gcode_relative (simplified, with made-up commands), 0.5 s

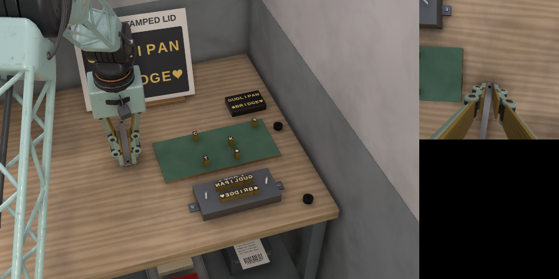R 719 416 25, 0 0 -100, -75 66 0, 16. Base. Camera 30 -366 1077, 57 43 -70, 59 -81 -1

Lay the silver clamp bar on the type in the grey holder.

G91 G1 X-0.1 Y-1.1 Z20.3 A0.0 B0.0 C0.0 S0.0
